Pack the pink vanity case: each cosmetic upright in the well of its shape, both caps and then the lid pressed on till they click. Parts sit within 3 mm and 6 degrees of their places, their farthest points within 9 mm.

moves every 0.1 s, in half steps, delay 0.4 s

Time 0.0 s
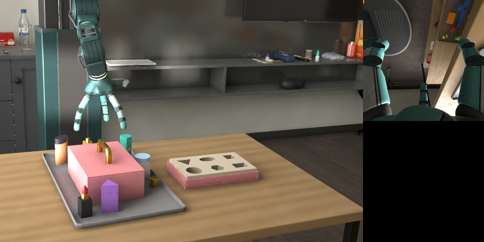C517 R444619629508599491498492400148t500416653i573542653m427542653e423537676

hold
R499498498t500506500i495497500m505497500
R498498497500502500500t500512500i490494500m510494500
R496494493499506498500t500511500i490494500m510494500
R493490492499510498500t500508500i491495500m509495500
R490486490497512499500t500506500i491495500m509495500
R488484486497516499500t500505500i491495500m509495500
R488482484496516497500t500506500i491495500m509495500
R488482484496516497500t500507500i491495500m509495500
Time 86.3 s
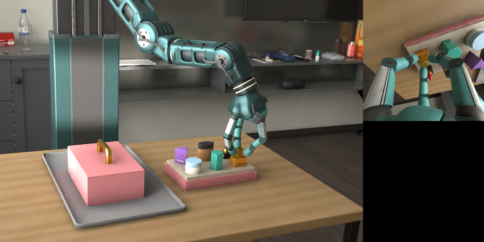C517 R544608552491599506409489540026t500479652i518511652m481511652e485545600

R500494500
Rt500504500i496498500m503498500
R499500503t500504500i496498500m503498500
R498500505t500504500i496498500m503498500
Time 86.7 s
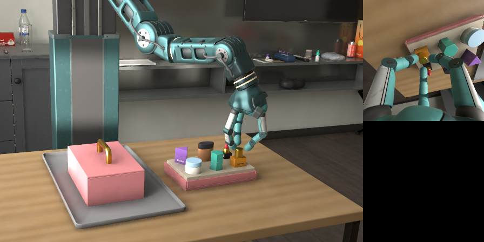C517 R544604552491599506409489540026t500479652i518510652m481511652e485545600

R499502507t500504500i496498500m504498500
R500500504t500504500i496498500m504498500
R499502503t500504500i496498500m504498500
R499504503t500504500i496498500m504498500
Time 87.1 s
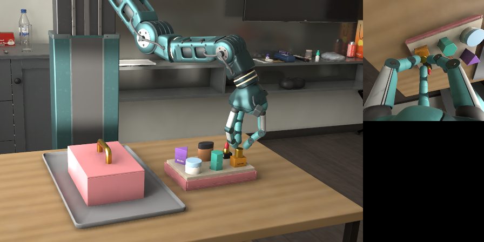C517 R544604552491599506409489540016t500484652i513508652m485509652e484545600

R497510504t500504500i496498500m504498500
R496518505501500502500t500504500i496498500m504498500
R492528507504500503500t500504500m504498500
R489538509505500504500t500501500i498499499m501499499
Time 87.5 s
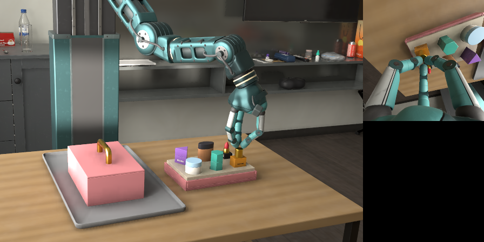C517 R544604553491599506409489540006t500490652i509505652m489506652e484546601

R485548511506500506500t500505498i492495496m507496496
R484552513507500508500t500509495i487492492m512493492
R483556514t500512494i484491490m515491491
hold
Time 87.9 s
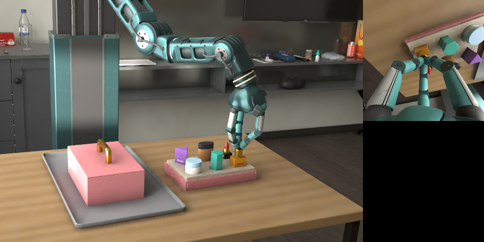C517 R544604553492600505409490540000t500492653i507504653m492505653e484546601

hold
R486548512
R488540511t500510495m513492491
R492526507506500506500t500504497i491495494m507496494
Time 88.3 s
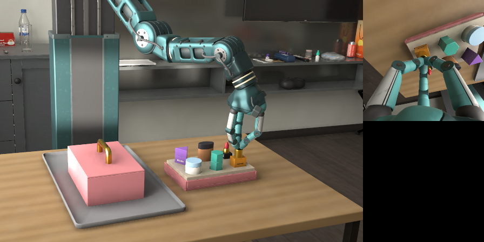C517 R544605553492600505409491540000t500494651i507504652m494504652e484545601

R496512505504500503500t500493500i503502499m496502499
R497502504503500501500t500486501i511506500m489506500
R500496500t500485502i512507501m489506501
R503494496500500500500t500485503i511506502
